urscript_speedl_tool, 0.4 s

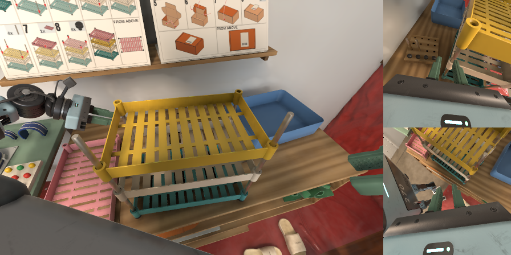R 197 164 88, -49 82 29, 51 0 86, 24. L -264 367 396, 80 54 26, 30 0 -95, 28. Base. Head 15 46. Camera 623, 0 72 70, 100 0 0

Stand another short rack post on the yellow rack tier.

speedl(in_tool([0.000, 0.000, 0.000, 0.00, 0.00, 0.00]), a=5) # right
rq_move(200) # right
speedl(in_tool([-0.066, -0.130, 0.129, 0.26, -0.02, -0.17]), a=5) # left
rq_move(191) # left
set_base([0.000, 0.000, 0.000])
set_head([0.00, 0.00])
